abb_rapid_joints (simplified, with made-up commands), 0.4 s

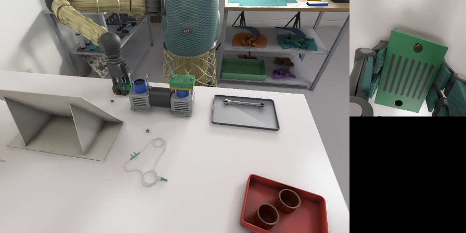R joints 111 59 67 118 97 81 -29, 650 -277 18, 0 0 -100, -100 9 0, 58. Torso joints 433. Base. Camera 1403 111 603, -69 -13 -71, -13 99 -5
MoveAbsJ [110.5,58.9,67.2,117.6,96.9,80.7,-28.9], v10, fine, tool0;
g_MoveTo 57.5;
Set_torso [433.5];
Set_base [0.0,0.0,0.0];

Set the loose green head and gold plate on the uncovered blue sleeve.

MoveAbsJ [110.5,59.2,69.0,117.5,97.8,82.3,-29.1], v40, fine, tool0;
g_MoveTo 47.7;
